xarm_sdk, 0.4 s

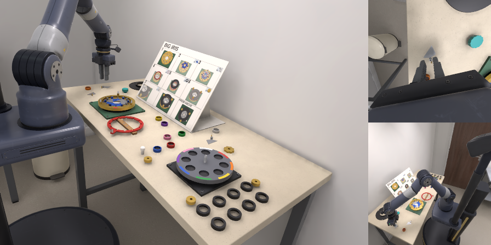R 426 379 53, 0 -1 -100, 42 -91 1, 20. Base. Camera -102 -898 468, 59 68 -43, 78 -61 9
arm.set_servo_cartesian([426.1, 378.6, 53.4, 179.7, 0.3, 25.1])
arm.set_gripper_position(158)
base.move(0.0, 0.0, 0.0)

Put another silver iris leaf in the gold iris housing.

arm.set_servo_cartesian([417.2, 374.4, 27.3, 179.7, 0.4, 25.6])
